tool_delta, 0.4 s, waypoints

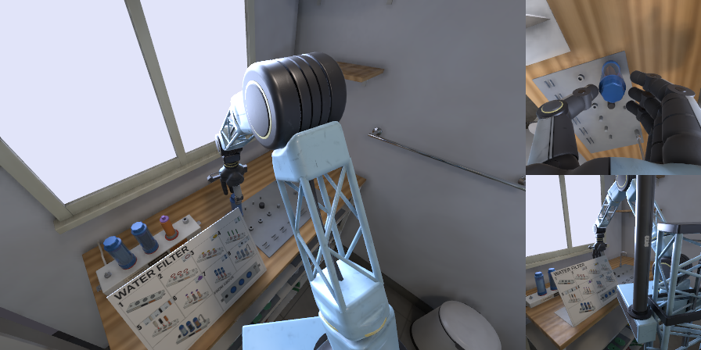R -128 651 638, -2 100 4, -43 -4 90, 52, tips 0 -38 176, 30 36 178, 0 37 178, -30 36 178. Base. Camera 1637, 0 64 77, 100 0 0

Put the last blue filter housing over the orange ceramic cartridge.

R500500503500500500493t500505500i500496500m500495500r500495500 B500500500
